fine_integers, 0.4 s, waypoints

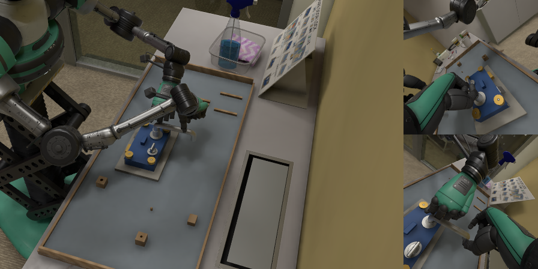R 539 28 899, 1 0 -100, 2 100 0, 16, tips 15 25 125, 16 67 126, 7 45 65, -10 42 58, -21 40 52. L 440 48 853, 0 -14 -99, -2 99 -14, 0, tips 35 -65 102, 21 -42 63, 5 -41 65, -10 -37 59, -22 -38 55. Base. Camera 766 -883 1838, -13 68 -72, 96 27 8
53883,2776,89889,238,31332,-21,1551,1512,2544,12458,1583,6722,12584,667,4468,6451,-997,4215,5804,-2137,4035,5232,43967,4787,85287,290,-31316,2221,0,3478,-6532,10214,2051,-4224,6336,521,-4080,6495,-973,-3738,5893,-2216,-3777,5456,0,0,0

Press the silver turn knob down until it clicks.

49840,-5383,92293,3987,31134,-19,2230,1518,2169,12452,1532,7121,12582,668,4357,7346,-997,4148,6372,-2161,3910,5659,43909,4838,85662,326,-31317,2172,0,3526,-6633,10223,2055,-4221,6326,548,-4015,6409,-979,-3743,5883,-2186,-3803,5482,14,11,0
